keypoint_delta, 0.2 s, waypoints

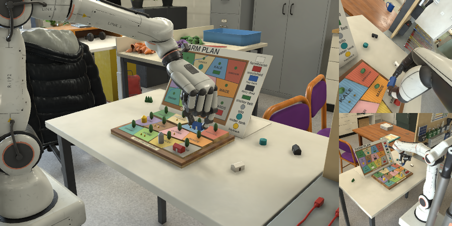R 85 382 932, 1 100 -1, 77 -2 -64, 16, tips 22 40 176, 22 90 178, 9 64 89, -14 61 80, -31 60 72. Base. Camera 1284, 0 35 93, 100 1 0

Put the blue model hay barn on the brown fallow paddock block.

R464501537509499493485500512t501509498i502491497m500500500r500500500l501500500 B500500500
